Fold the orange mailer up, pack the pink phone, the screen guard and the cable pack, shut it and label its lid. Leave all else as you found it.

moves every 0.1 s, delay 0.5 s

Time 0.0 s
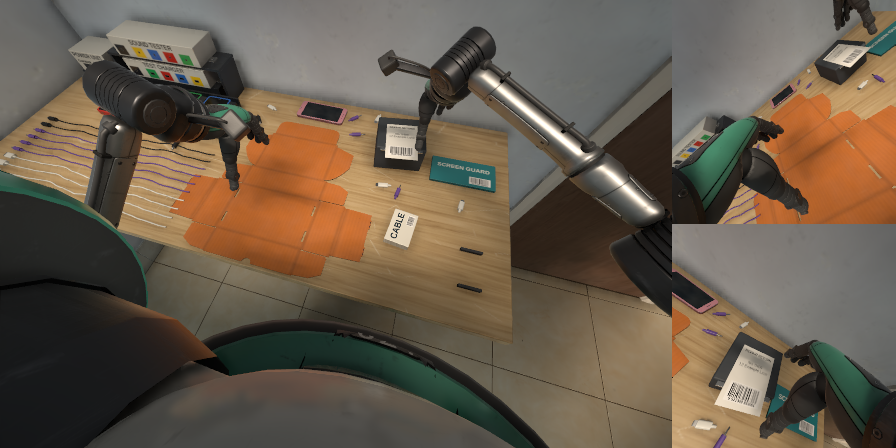C561 R546598369500600500530500595096t515488623i521606624m504606625r487607622l472604602e586560275 L458590337500600500468500405096t515512623i521394624m504394625r487393622l472396602e408590259 E518557

hold
B499501500
B496505500
B492509501
R498499499 B487514501
B483519501
B479524501
B476527501
B473530502
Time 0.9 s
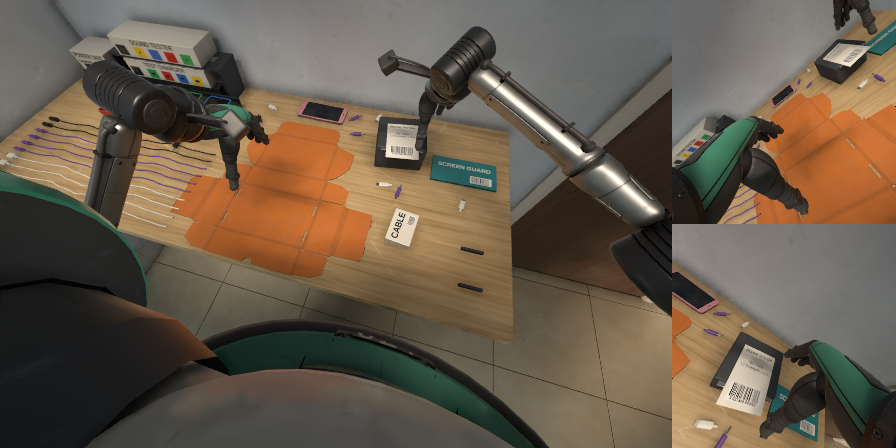C561 R545598369500600500530500595096t515488623i521606624m504606625r487607622l472604602e586560274 L457590337499600500468500405096t515512623i521394624m504394625r487393622l472396602e407590259 E518557

B471533502
B468536502
B466538502
B465540502
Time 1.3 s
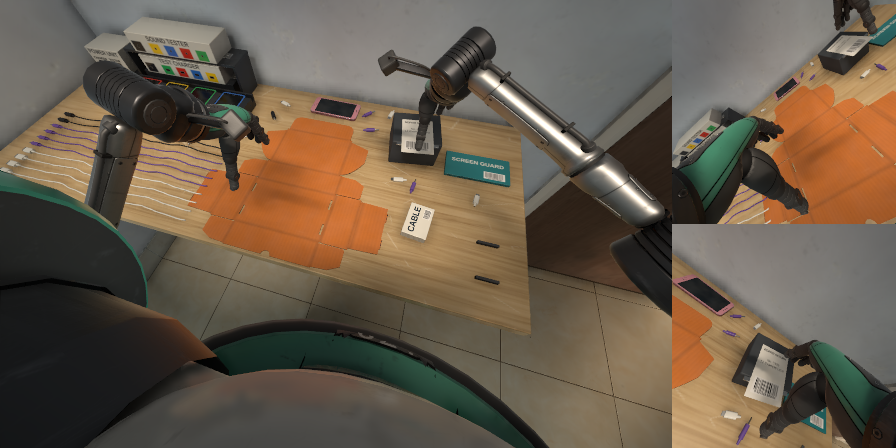C561 R546598369500600500530500595096t515488623i521606624m504606625r487607622l472604602e588560275 L458590337500600500468500405096t515512623i521394624m504394625r487393622l472396602e410590260 E518557

B465540502
B465540502
B465540502
B465539502
